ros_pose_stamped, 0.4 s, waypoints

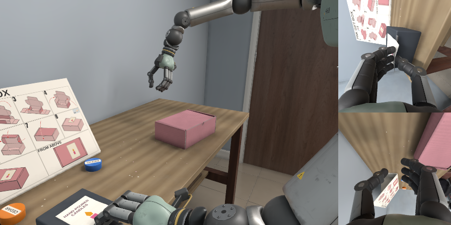R 737 -174 203, 26 32 -91, -94 30 -17, 30, tips 0 -24 145, 23 23 147, 0 23 146, -23 23 146. L 610 528 86, 91 -24 -34, -33 7 -94, 0, tips 0 6 144, 23 -7 146, 0 -8 147, -23 -7 146. Base. Camera 419 866 423, 23 -93 -30, -97 -24 2
right_pose: {position: {x: 0.7373, y: -0.1745, z: 0.2028}, orientation: {x: -0.591, y: 0.779, z: 0.048, w: 0.206}}
right_gripper: {position: 0.0298}
right_thumb: {thumb_x: 0.0000, thumb_y: -0.0243, thumb_z: 0.1450}
right_index: {index_x: 0.0230, index_y: 0.0227, index_z: 0.1470}
right_middle: {middle_x: 0.0000, middle_y: 0.0232, middle_z: 0.1464}
right_ring: {ring_x: -0.0230, ring_y: 0.0232, ring_z: 0.1465}
left_pose: {position: {x: 0.6105, y: 0.5283, z: 0.0859}, orientation: {x: -0.503, y: 0.644, z: -0.461, w: 0.347}}
left_gripper: {position: 0.0000}
left_thumb: {thumb_x: 0.0000, thumb_y: 0.0064, thumb_z: 0.1442}
left_index: {index_x: 0.0230, index_y: -0.0066, index_z: 0.1457}
left_middle: {middle_x: 0.0000, middle_y: -0.0079, middle_z: 0.1470}
left_ring: {ring_x: -0.0230, ring_y: -0.0072, ring_z: 0.1455}
base: {forward: 0.0000, left: 0.0000, turn_left: 0.000}

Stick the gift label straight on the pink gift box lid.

right_pose: {position: {x: 0.7363, y: -0.1746, z: 0.2031}, orientation: {x: -0.595, y: 0.776, z: 0.049, w: 0.206}}
right_gripper: {position: 0.0299}
right_thumb: {thumb_x: 0.0000, thumb_y: -0.0240, thumb_z: 0.1448}
right_index: {index_x: 0.0230, index_y: 0.0229, index_z: 0.1471}
right_middle: {middle_x: 0.0000, middle_y: 0.0235, middle_z: 0.1467}
right_ring: {ring_x: -0.0230, ring_y: 0.0234, ring_z: 0.1465}
left_pose: {position: {x: 0.5689, y: 0.5395, z: 0.1248}, orientation: {x: -0.503, y: 0.644, z: -0.460, w: 0.347}}
left_thumb: {thumb_x: 0.0000, thumb_y: 0.0004, thumb_z: 0.1411}
left_index: {index_x: 0.0230, index_y: -0.0045, index_z: 0.1453}
left_middle: {middle_x: 0.0000, middle_y: -0.0009, middle_z: 0.1440}
left_ring: {ring_x: -0.0230, ring_y: -0.0055, ring_z: 0.1449}
base: {forward: -0.0003, left: 0.0004, turn_left: 0.000}
